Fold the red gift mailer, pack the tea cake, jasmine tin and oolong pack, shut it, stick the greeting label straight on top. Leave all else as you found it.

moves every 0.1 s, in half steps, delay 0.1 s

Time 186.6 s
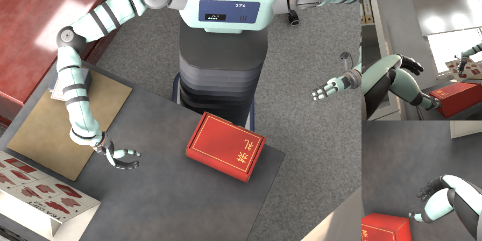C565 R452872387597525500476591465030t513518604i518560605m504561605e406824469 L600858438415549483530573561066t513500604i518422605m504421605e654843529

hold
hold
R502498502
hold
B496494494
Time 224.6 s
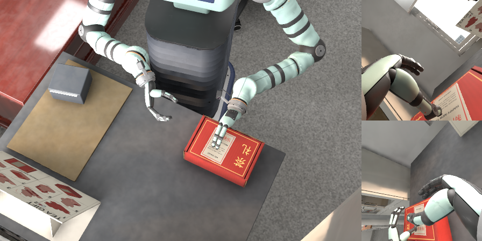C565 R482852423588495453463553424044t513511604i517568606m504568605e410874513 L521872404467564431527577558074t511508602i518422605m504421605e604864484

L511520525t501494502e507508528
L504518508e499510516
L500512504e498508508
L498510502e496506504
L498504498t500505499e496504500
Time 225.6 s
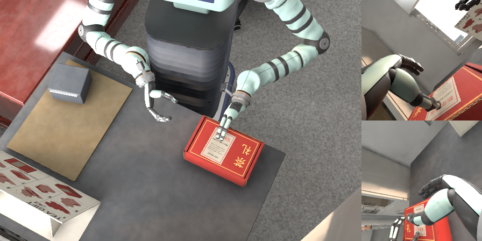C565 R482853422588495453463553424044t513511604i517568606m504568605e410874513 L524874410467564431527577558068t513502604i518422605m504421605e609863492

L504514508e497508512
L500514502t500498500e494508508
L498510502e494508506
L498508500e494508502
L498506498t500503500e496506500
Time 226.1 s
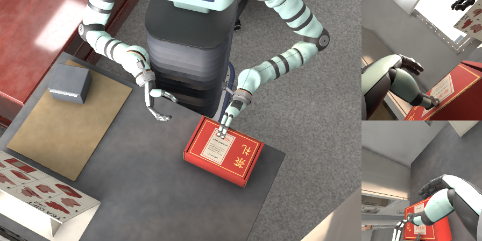C565 R482852423588495453463553424044t513511604i517568606m504568605e411874513 L525876413467564431527577558062t513496604i518422605m504421605e609864495

Lt500505500e496504500
Lt500506500
Lt500508500
L498502500t500509500
L498500500t500510499
L498484500t500511499
L502464498t500512498
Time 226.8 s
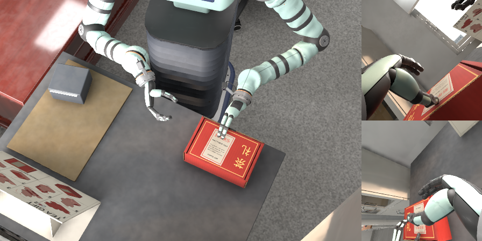C565 R482853423588495453463553424044t513511604i517568606m504568605e410874513 L525876412467564431527577558061t513495605i518422605m504421605e609864495

L520440495t500506499
L540428494t500498500
L559434489t500495500
L571446483e550424506
L577456482t500497500
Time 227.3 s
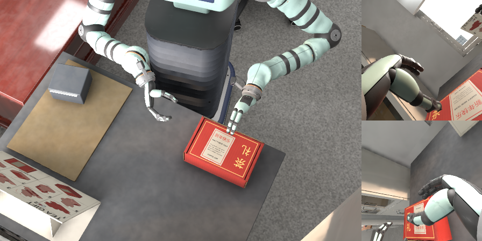C565 R482853423588495453463553424044t513511604i517568606m504568605e410874513 L533862410467564431527577558069t513503604i518422605m504421605e618852492

L579462480
L581466480
L577470482
L547480490
L514492497
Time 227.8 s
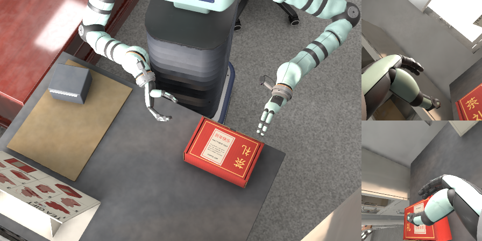C565 R482853423588495453463553424044t513511604i517568606m504568605e410874513 L555853404466564431527577558066t513500604i518422605m504421605e628836500

L500496500
L498496502500500498500
hold
hold
hold
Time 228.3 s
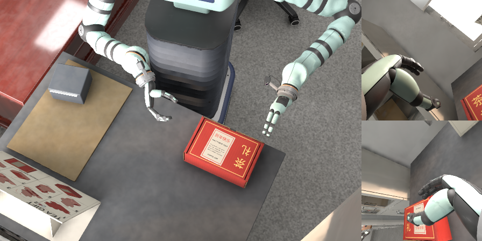C565 R482853423588495453463553424044t513511604i517568606m504568605e410874513 L557852403467565431528576558066t513500604i518422605m504421605e629834501

hold
hold
hold
hold
hold
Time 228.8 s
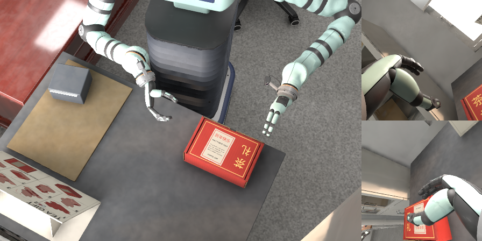C565 R482853423588495453463553424044t513511604i517568606m504568605e410874513 L557852404467564431528576558066t513500604i518422605m504421605e629834501

hold
hold
hold
hold
hold
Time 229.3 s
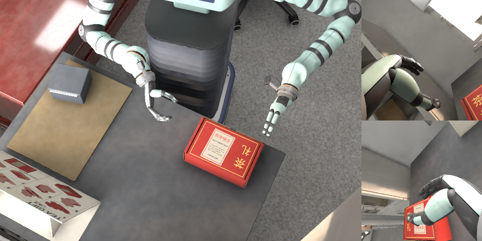C565 R482853423588495453463553424044t513511604i517568606m504568605e410874513 L557852404467564431528576558066t513500604i518422605m504421605e629834501

done
